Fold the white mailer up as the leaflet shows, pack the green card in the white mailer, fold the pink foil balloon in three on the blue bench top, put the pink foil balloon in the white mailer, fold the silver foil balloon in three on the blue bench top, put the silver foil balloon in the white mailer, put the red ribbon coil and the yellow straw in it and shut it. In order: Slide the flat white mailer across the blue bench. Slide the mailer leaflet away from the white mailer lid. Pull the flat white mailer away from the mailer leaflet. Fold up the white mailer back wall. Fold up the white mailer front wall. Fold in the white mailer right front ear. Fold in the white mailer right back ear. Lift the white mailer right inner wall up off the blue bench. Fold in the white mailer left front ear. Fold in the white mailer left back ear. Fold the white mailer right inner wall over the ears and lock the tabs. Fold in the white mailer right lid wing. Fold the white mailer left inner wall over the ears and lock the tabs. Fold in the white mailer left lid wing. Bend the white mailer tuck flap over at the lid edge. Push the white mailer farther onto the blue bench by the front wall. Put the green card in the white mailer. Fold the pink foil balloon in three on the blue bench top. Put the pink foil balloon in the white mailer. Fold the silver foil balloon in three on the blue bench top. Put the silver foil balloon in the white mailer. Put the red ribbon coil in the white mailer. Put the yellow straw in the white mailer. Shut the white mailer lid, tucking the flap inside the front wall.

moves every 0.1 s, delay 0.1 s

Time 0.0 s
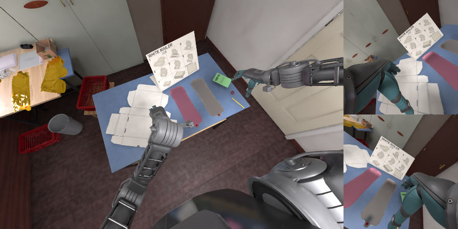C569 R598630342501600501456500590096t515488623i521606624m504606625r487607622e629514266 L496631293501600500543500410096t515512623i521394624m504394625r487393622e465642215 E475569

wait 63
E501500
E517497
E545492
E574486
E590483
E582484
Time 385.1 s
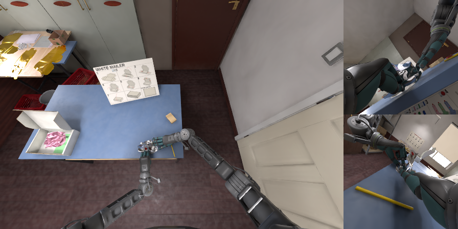C564 R497718295481598499402481492027t556604575i527643597m504648608r483645597e580643236 L466707281490554583507584446000t513459625i517447626m506455565r490458557e414642190 E500564

R527499507m500495505r499500500
R527499508m499499501
R525496509500501499500m499500500r497501500
R523489513500503500500m499501499
R517474519499505504500m499503496
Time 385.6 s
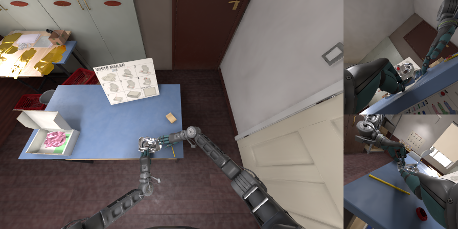C564 R508716299482598499402482491026t556604575i527643597m505647609r484645597e587642236 L466707281491554583507584446000t513459625i517447626m506455565r490458557e414642190 E500564

R510467521499506506500m499505494r500500499
R504477514500504504500m500505494r500501498
hold
Rr500501498
hold
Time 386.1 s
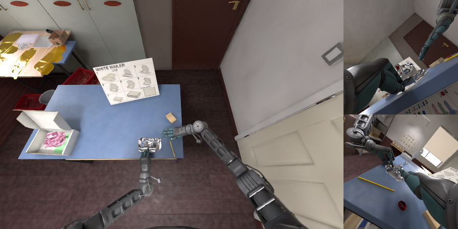C564 R513705306476597500403476498029t556604575i527643597m504653602r482644599e591640237 L466707281490554583507584446000t513459625i517447626m506455565r490458557e414642190 E500564

hold
hold
R497503481500501498500r500503497
R494507463500501495500
R495514461500500495500r500503497
R496518474500500496500r500502497
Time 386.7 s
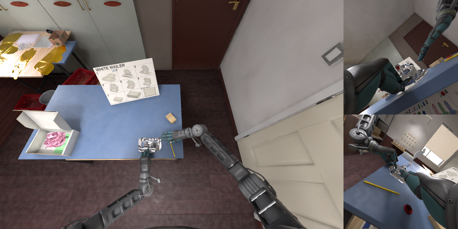C564 R512707298480598500402480499029t556604575i527643597m504653602r482644598e594641232 L466707281490554583507584446000t513459625i517447626m506455565r490458557e414642190 E500564

R498524487
R499528495
R501523499r500501498
R501513501 L500501500
R502506500 L500498500
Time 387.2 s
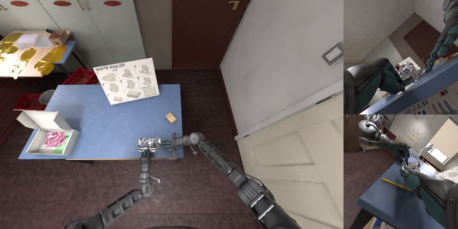C564 R511719291483599500401483499030t556604575i527643597m505654601r482644599e592643228 L466707281490554583507584446000t513459625i517447626m506455565r490458557e414642190 E500564

Rm499498503 L501495500
Rm499497504 L505495500
L509497500
Rm499496505r499502497 L511500500
Rm499495506 L510502500
